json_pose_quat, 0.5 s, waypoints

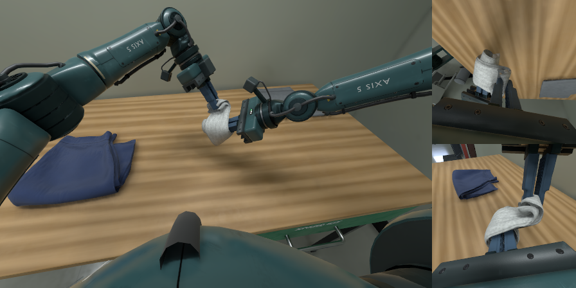R 464 -81 936, 41 73 -54, 91 -36 21, 4. L 522 -75 980, -28 -47 -84, 87 -50 0, 8. Base. Head -9 46. Camera 109 -12 1240, 69 -11 -72, -15 -99 0
{"right": {"position": [0.464, -0.081, 0.936], "rotation": [0.186, -0.697, -0.535, -0.439], "gripper": 0.004}, "left": {"position": [0.522, -0.075, 0.980], "rotation": [0.141, 0.830, 0.480, -0.248], "gripper": 0.008}, "base": [0.000, 0.000, 0.000], "head": [-0.152, 0.799]}

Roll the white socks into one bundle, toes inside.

{"right": {"position": [0.463, -0.080, 0.936], "rotation": [0.186, -0.695, -0.537, -0.439], "gripper": 0.001}, "left": {"position": [0.526, -0.077, 0.977], "rotation": [0.143, 0.829, 0.481, -0.247]}, "head": [-0.151, 0.796]}
